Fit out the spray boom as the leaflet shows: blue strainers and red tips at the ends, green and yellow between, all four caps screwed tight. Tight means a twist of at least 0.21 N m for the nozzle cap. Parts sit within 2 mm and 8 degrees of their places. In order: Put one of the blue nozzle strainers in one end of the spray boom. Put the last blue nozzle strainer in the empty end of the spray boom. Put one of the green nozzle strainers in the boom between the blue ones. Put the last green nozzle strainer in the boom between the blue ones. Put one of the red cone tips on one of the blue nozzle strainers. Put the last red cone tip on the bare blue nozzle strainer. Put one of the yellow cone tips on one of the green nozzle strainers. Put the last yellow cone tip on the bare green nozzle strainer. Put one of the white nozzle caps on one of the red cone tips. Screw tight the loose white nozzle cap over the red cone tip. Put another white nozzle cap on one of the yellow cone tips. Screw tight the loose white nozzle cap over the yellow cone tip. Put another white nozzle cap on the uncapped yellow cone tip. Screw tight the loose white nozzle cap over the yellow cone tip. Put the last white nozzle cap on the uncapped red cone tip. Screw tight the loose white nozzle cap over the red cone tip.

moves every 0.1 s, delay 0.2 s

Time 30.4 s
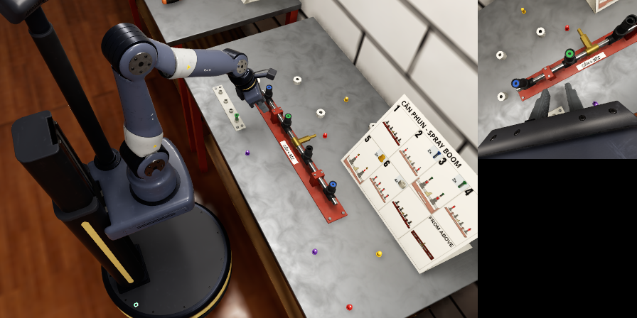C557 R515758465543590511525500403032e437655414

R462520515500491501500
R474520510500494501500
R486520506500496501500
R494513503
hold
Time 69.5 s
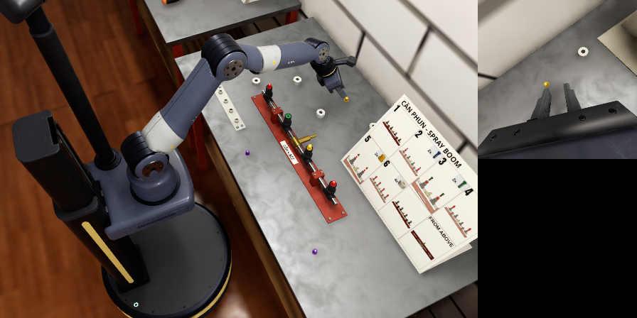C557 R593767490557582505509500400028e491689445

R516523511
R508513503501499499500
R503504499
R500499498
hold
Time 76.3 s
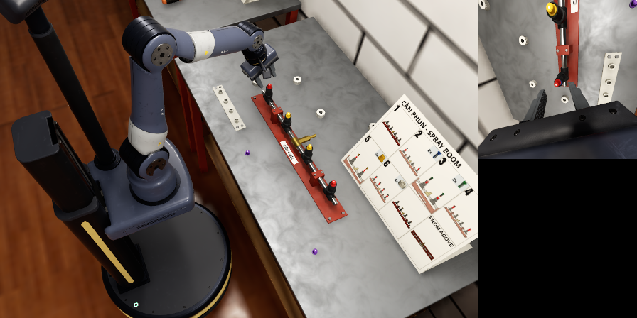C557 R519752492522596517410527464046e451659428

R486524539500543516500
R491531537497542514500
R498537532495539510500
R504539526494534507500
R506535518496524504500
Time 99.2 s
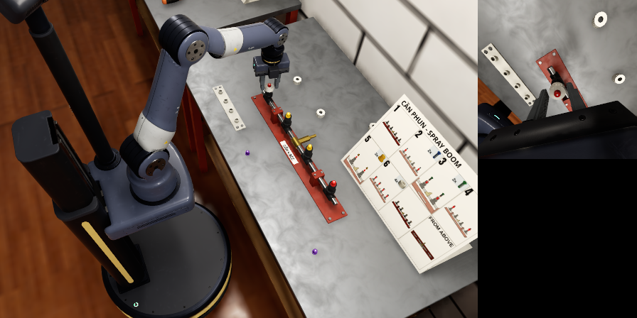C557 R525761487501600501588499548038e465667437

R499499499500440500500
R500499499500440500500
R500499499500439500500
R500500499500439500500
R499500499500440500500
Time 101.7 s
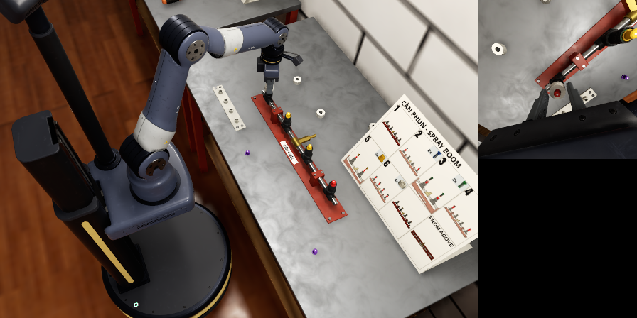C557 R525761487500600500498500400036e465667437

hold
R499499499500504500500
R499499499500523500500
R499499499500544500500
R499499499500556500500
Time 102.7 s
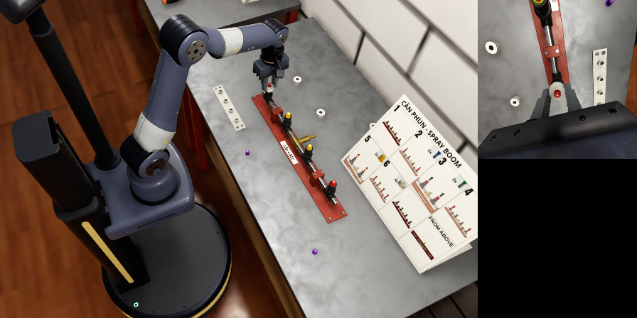C557 R525762487501600500405501469029e465667437

R499499499500560500500
R499499499501560500500
R499499499501559500500
R499499499501561500500
R499499499501560501500
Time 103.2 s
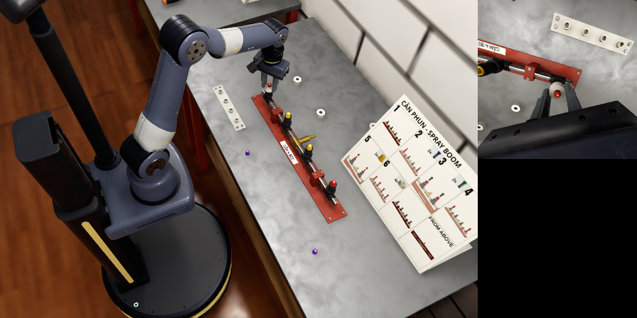C557 R525762487501600500430501572029e465667437

R499499499501559501500
R499499499501560500500
R499499499501561500500
R499499499501560500500
R499499500501560500500
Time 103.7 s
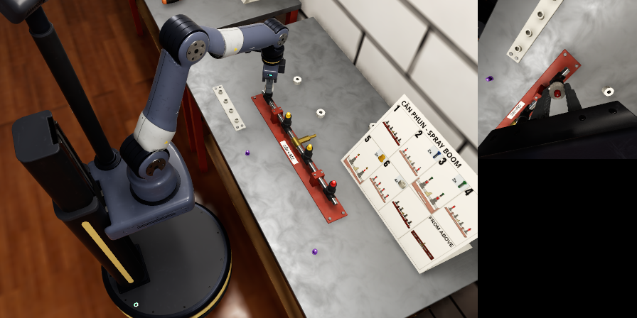C557 R525762487501600500534500594029e465667437

R499499500501558500500
R499499500501555500500
R499499500501547500500
R499498500501537500500
R499499500500529500500
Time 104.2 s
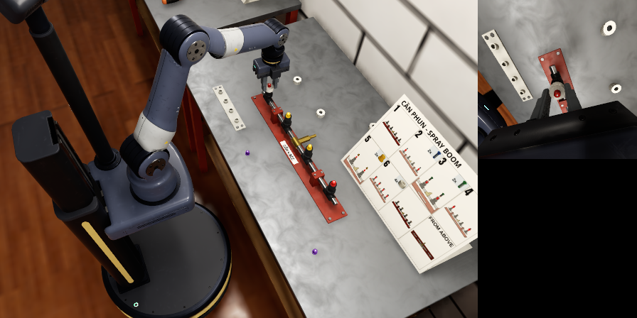C557 R525762487500600500598500520029e465667437

R499499499500523500500
R499499498500513500500
hold
R499499499500501500500
hold
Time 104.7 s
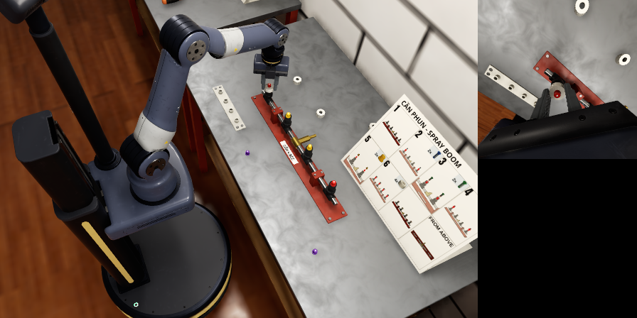C557 R525762487500600500599500487029e465667437

R499499499500502500500
R499499499500512500500
R499499499500522500500
R499499499500517500500
hold
hold
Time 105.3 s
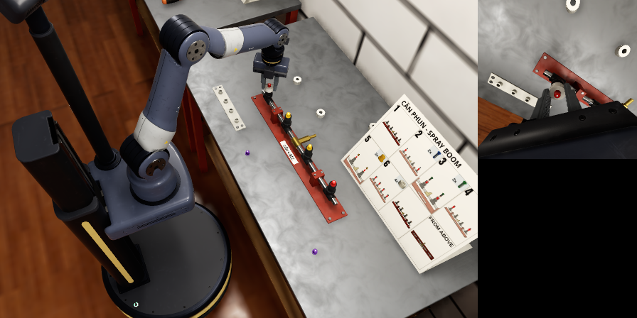C557 R525762487501600500595500468029e465667437

R499499499500502500517
hold
hold
hold
hold
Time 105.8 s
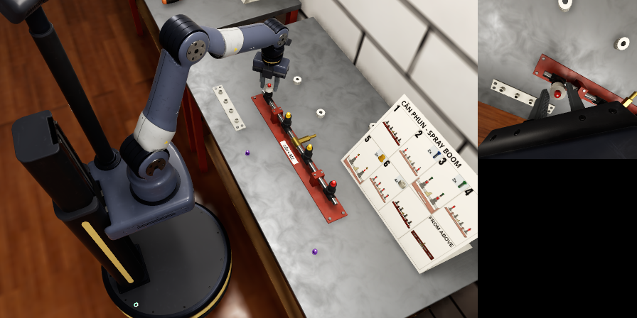C557 R525762487501600500594499465044e465667437

hold
R500487503500493500500
R501476510500485500500
R502480521500472500500
R504490530500459500500
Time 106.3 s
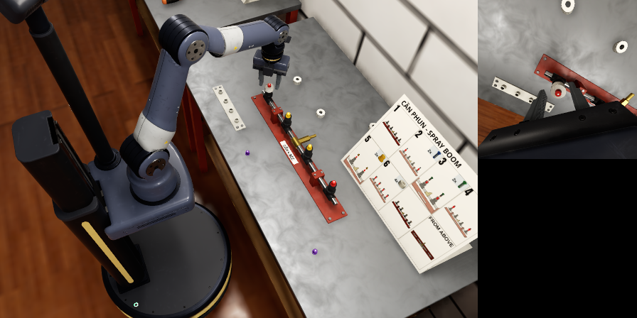C557 R525757490501600500597499475046e464667437

R507499532500453500500
R510504528500454500500
R513508523501454500500
R516509518501454500500
R519511515500453500500
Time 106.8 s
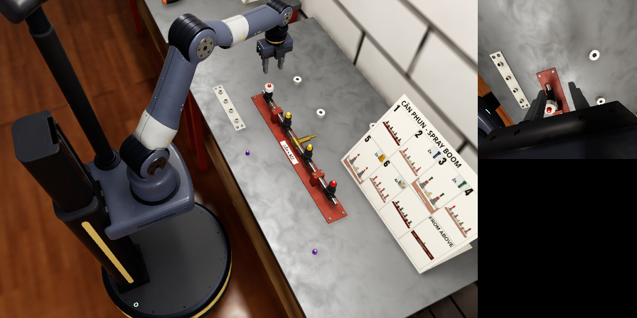C557 R529756505501600500584500554046e470675447

R520513513500453500500
R520513511500454500500
R521514510501453500500
R521515509501453500500
R522517509500453500500
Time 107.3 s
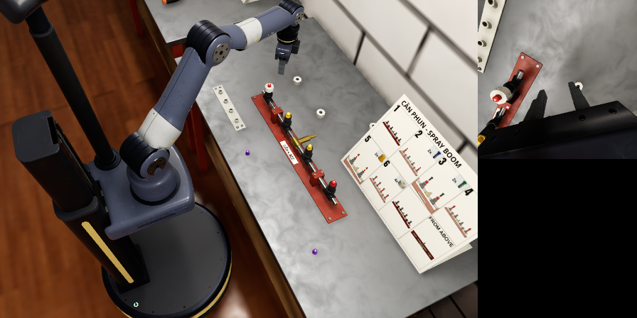C557 R540764513500600500513500599046e480686455

R523519511500454499500
R524522511500456499500
R519522509501467500500
R513520507501480500500
R507512504500490499500
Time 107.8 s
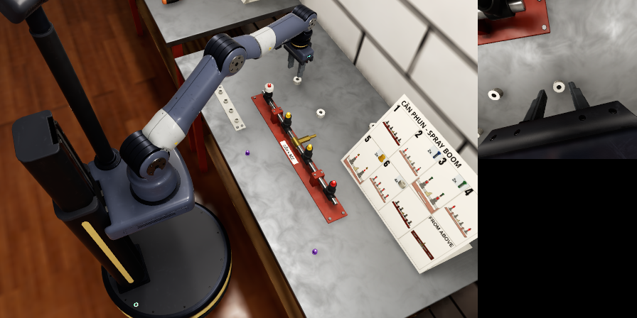C557 R552775518500600500438500578046e490704462

hold
hold
hold
R500499499
hold
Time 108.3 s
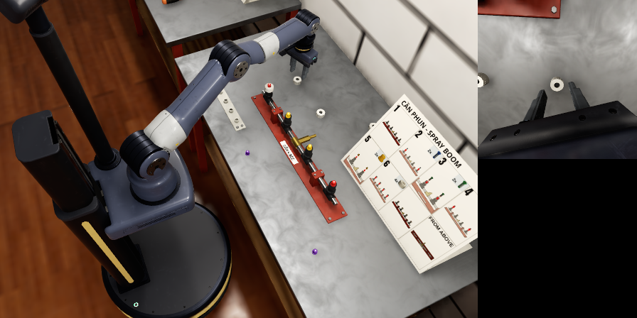C557 R554778520501600500431501573046e491708463

R500503499
R500510498
R500515498
R500516499
R499514499
R499510499
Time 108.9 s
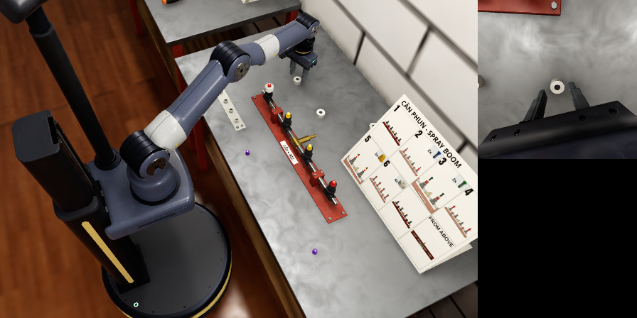C557 R554783520501600500431501573046e492710463

R499505499
R500501499
hold
hold
hold
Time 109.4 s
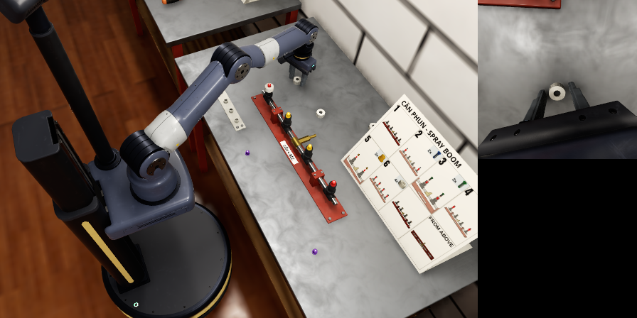C557 R554787520501600500431501573046e492711464

hold
hold
hold
R500499498
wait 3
R499499499501500500471
hold
hold
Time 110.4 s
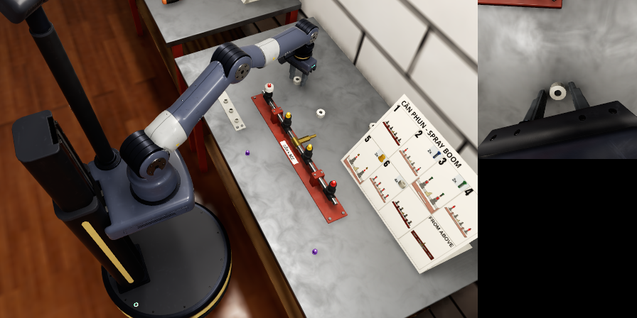C557 R555787519501600500431500573045e492710463

hold
hold
hold
R497492495500498501500
R493481488500494501500
R490471478500486500500
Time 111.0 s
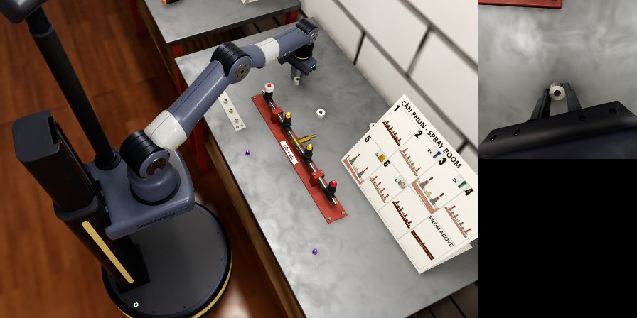C557 R554786519500600501431500572029e492709463

R488468467500474499500
R488468459500464500500
R489470456500459500500
R490471455499455500500
R490473456499454500500
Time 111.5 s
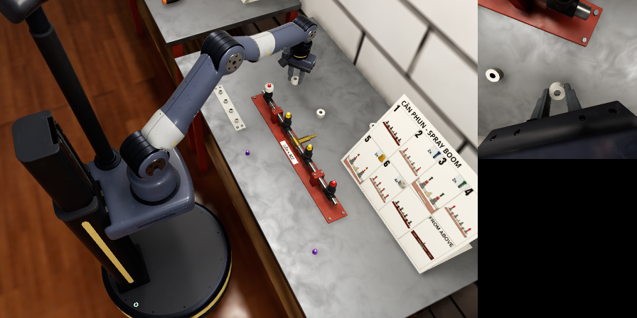C557 R549772504500600501407500536029e484687450

R490474457499452500500
R490474457500452500500
R490473455500453500500
R490474455499454500500
R490475455499457500500
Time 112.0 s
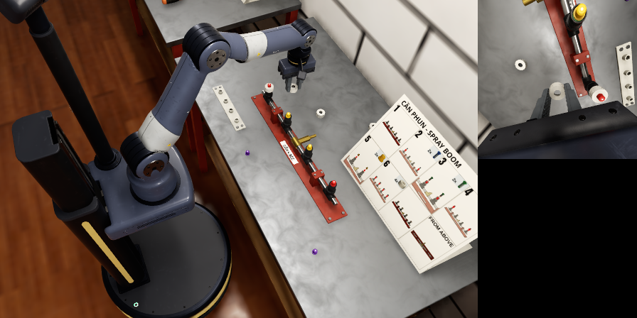C557 R544758481501600501413501451029e474671435

R490477453500461500500
R491485458500469500500
R493498470499481500500
R496504482499490500500
R498503493
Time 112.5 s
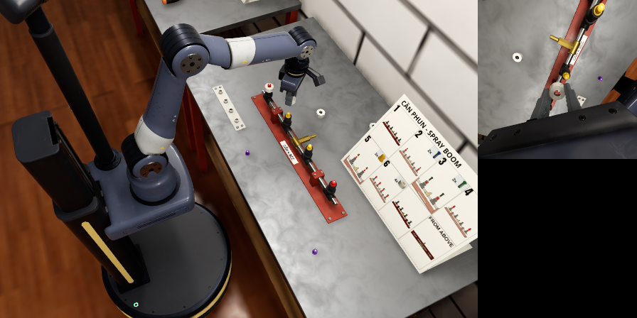C557 R539748458500600501464501407029e465663423

R499500499500499500500
hold
hold
hold
hold
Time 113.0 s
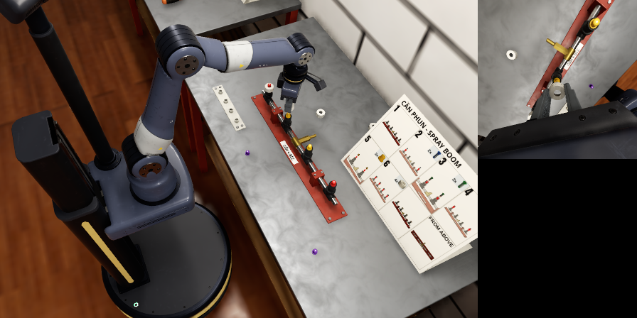C557 R539749455500600500469500405029e464663423

hold
R500501500
hold
R499500499
R499499499
hold
R500504499
R499508499
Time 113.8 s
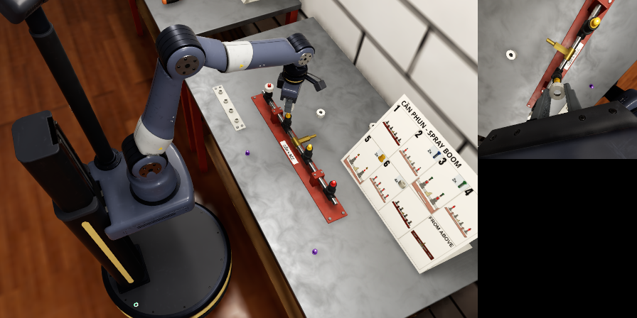C557 R539749455500600500469500405029e464663423

R499512499
R500514499
R500514500
R499513500
R499510499
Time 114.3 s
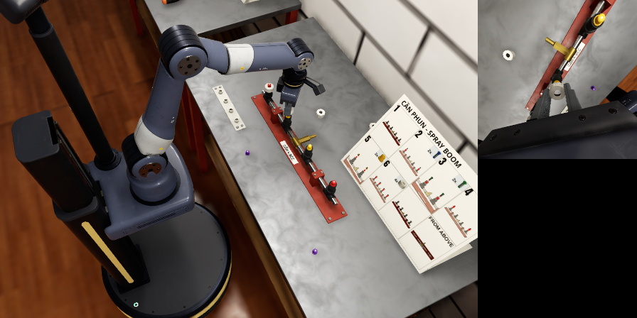C557 R539755455500600500469500405029e466664423

R500509499
R500508499
R499506500
R499503499
hold
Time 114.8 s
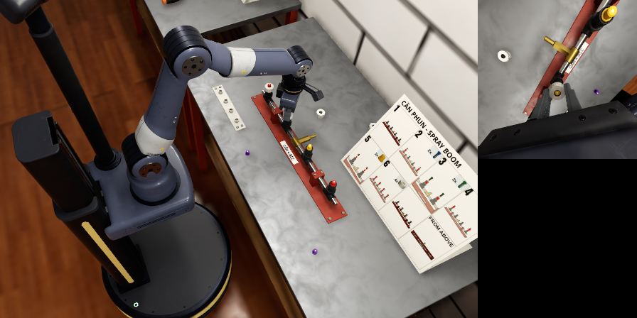C557 R539760455501600500469501405029e468665424

hold
R499501499500522500500
R499501499500544501500
R499501499500555501500
R499501499500559501500
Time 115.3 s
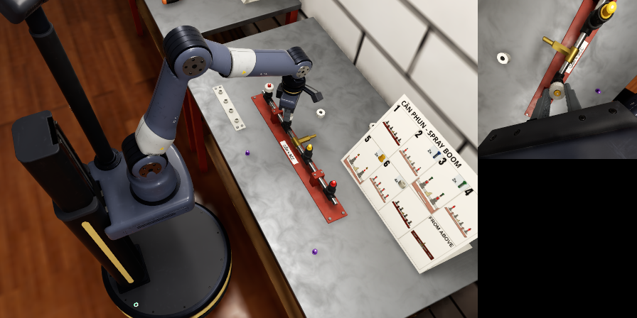C557 R539760455501600501449501414029e468665424

R498501499500560501500
R498501499500561501500
R498501499500560501500
R498500499500561501500
R498500499500561501500
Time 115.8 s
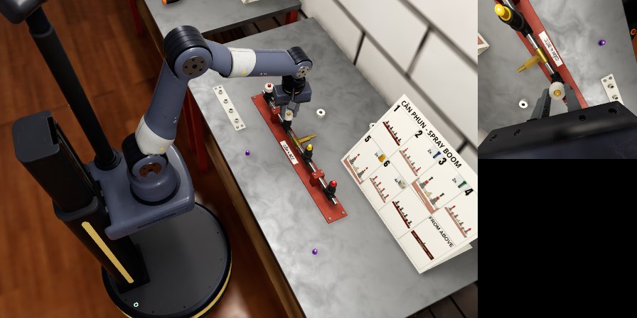C557 R539761455501600501400501505029e468665424

R498500499500560501500
R498500499500561501500
R498500499500560501500
R498500499500561501500
R498500499500560500500
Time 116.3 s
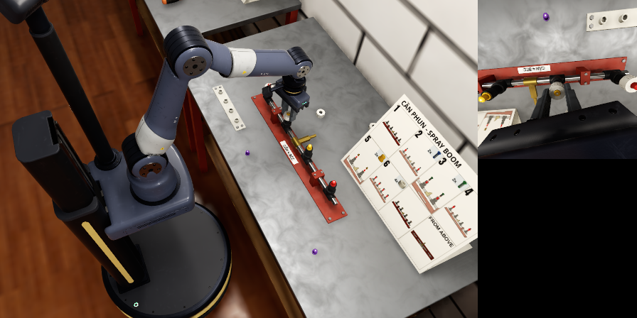C557 R539761455501600500462500592029e468665424

R497500499501561500500
R498499499501561501500
R498499499501561501500
R498499499501561500500
R498499500500560500500
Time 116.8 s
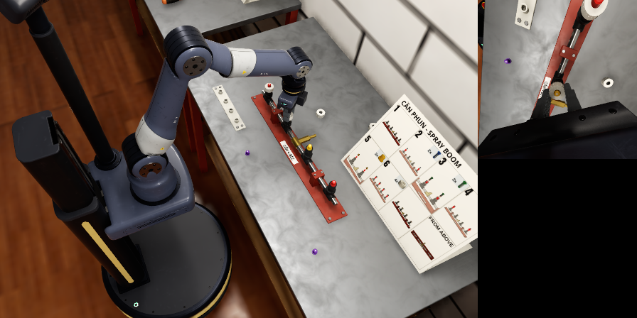C557 R539761455500600500566500575029e468665424

R498499500500560500500
R498499500501558500500
R498499500501551500500
R498499500500531500500
R498499500500512500500
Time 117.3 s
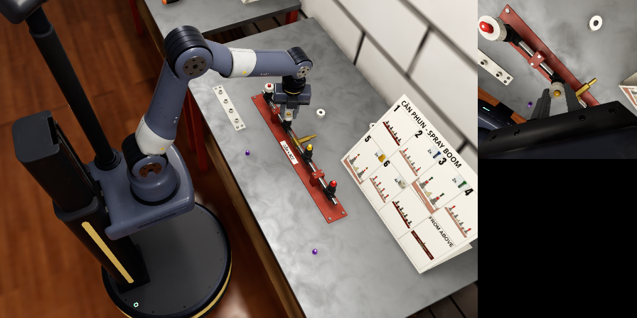C557 R539761455501600500597500476029e468665424

hold
hold
R498499500500499500514
R498499500500499500509
R499499499500500500500
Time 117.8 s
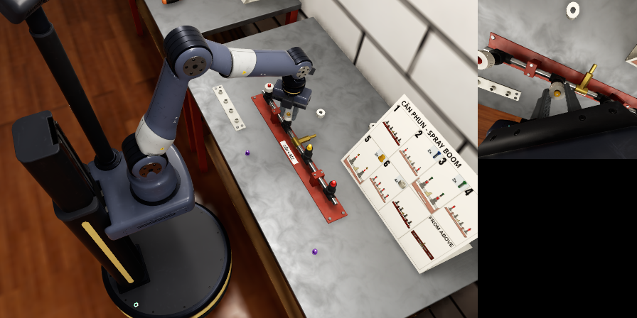C557 R539761455501600500591500458030e468665424

R500498499
R500499499500496500500
R499499500500478500500
R499499500500458500500
R500499499500447500500
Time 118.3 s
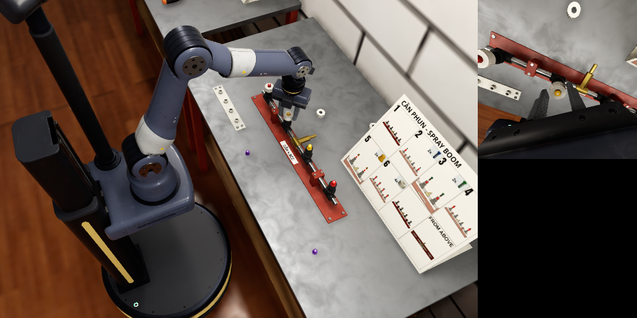C557 R539761455500600500593500464038e468665424

R500500499500441500500
R500500499500441500500
R499499499501440500500
R499499499501440500500
R499500499500439500500
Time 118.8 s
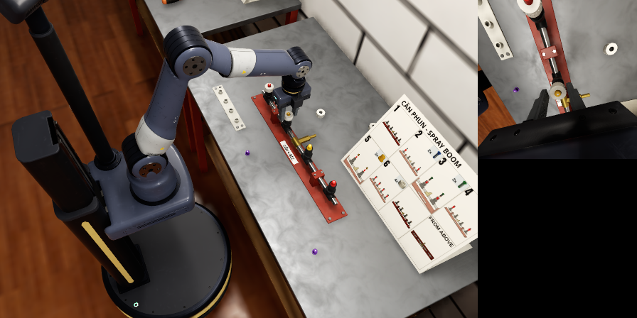C557 R539761455500600500579500561038e468665424

R500500500500439500500
R500499500500440500500
R500499499500441500500
R499499499500440500500
R499500499500440500500
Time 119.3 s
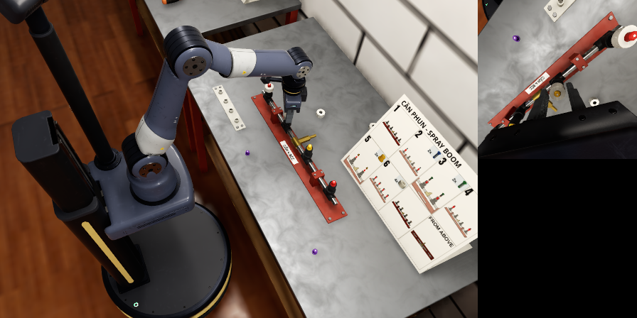C557 R539761455500600500479500598038e468665424

R499500499500440499500
R499500500500440499500
R500499500500440500500
R500499499500439500500
R500499499500440500500
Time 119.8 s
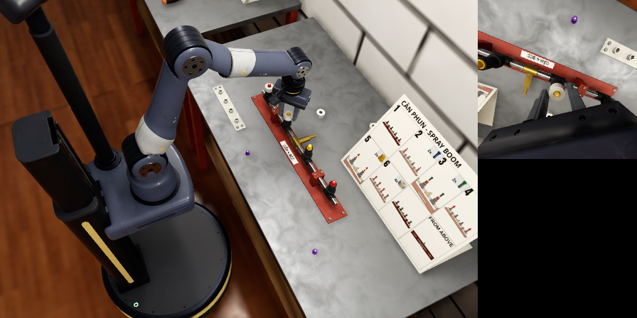C557 R539761455501600500403501524038e468665424

R499499499500440500500
R499500500500440500500
R499500499500443500500
R500499499500449500500
R500499499500469500500
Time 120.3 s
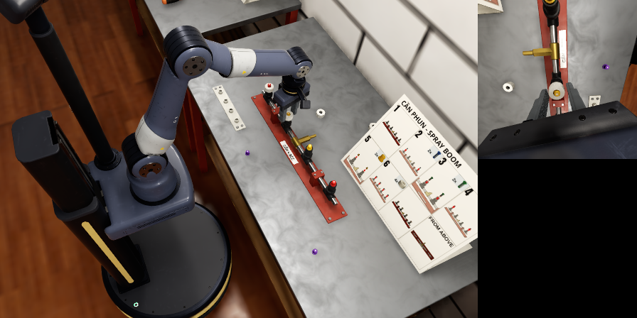C557 R539761455500600500436500423038e468665424

R499500500501489500500
R499500500
hold
R500499499500500500480
hold
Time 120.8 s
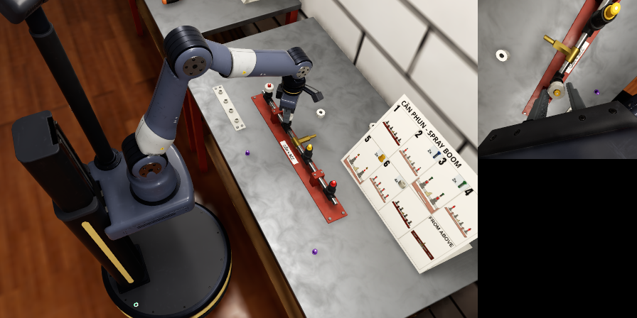C557 R539761455500600501469501405038e468665424

hold
hold
R499499499500504499500
R499499499500522500500
R499499499500542500500
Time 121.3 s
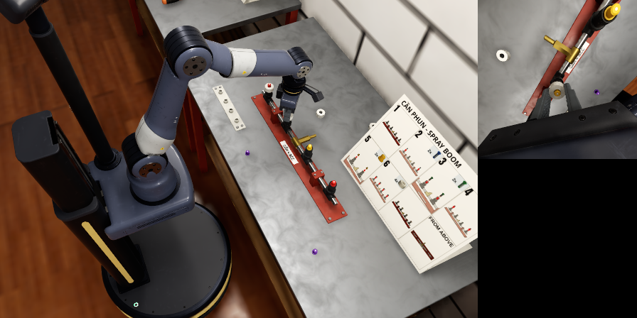C557 R539761455500600501469501405029e468665424

R499499499500555500500
R499499498500559500500
R499499498500560501500
R499499498500561501500
R498499498500559500500
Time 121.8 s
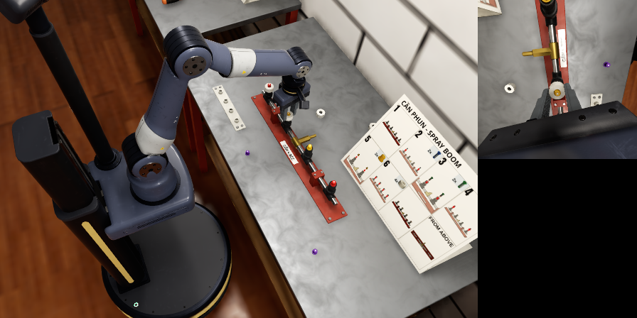C557 R539761455501600500407501462029e468665424

R498499498500560500500
R498499498500560501500
R498499498500560501500
R497499498500560501500
R497499498500559501500
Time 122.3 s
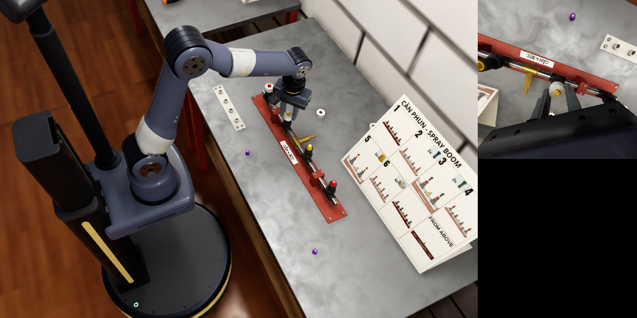C557 R539761455501600501426500567029e468665424

R497499499500560501500
R497499499500560501500
R497499499501561501500
R497499499501560501500
R497499499501560501500
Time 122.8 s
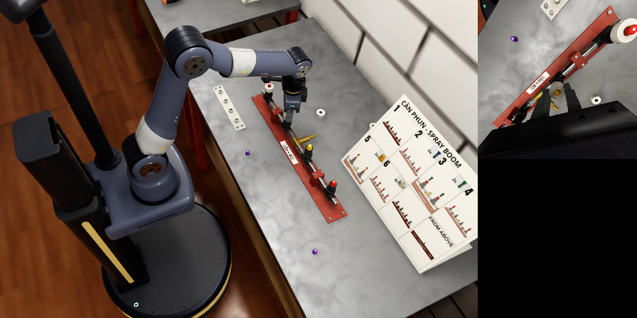C557 R539761455501600500538500592029e468665424

R497499500501561501500
R497499500501560500500
R498499500500559500500
R498499500500557500500
R498499500501551500500
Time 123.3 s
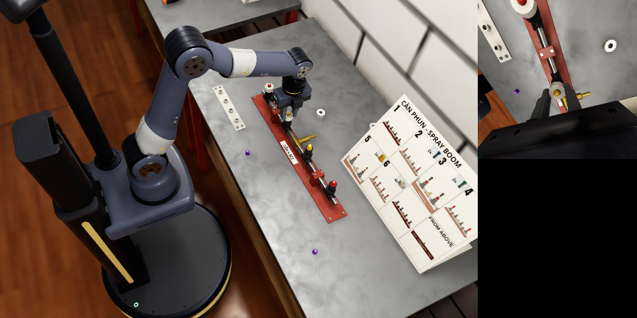C557 R539761455501600500599499517029e468665424

R498499500501532500500
hold
R498499500500502501500
hold
hold
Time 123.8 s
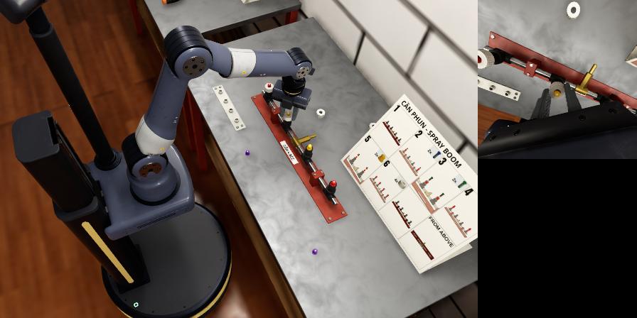C557 R539761455501600500591499458029e468665424

R498499500500499500515
R498499500500499500509
hold
hold
R500499499500497500500
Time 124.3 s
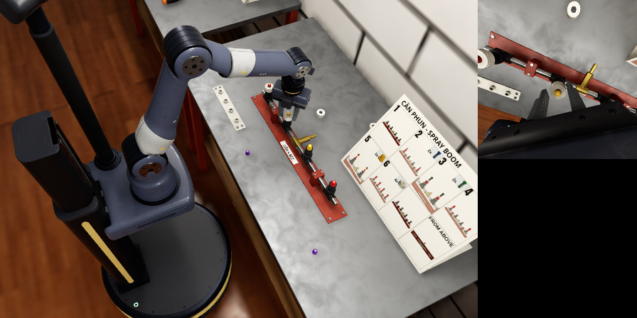C557 R539761455501600500591499459038e468665424

R500499499500478500500
R500499500500458500500
R500500500500446500500
R499500499500441500500
R499500499500441500500
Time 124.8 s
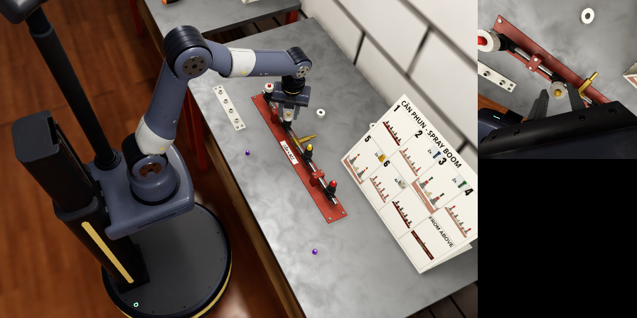C557 R539761455501600500599499511038e468665424

R500499499500440500500
R500499500500439500500
R499499500500440500500
R499499499500441500500
R499500499500441500500
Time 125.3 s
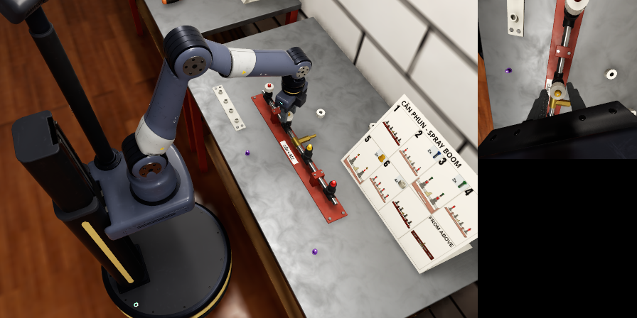C557 R539761455501600500534500594038e468665424

R500500499500440500500
R500500500500440500500
R500499499500440500500
R499499499500440500500
R499499499500440500500
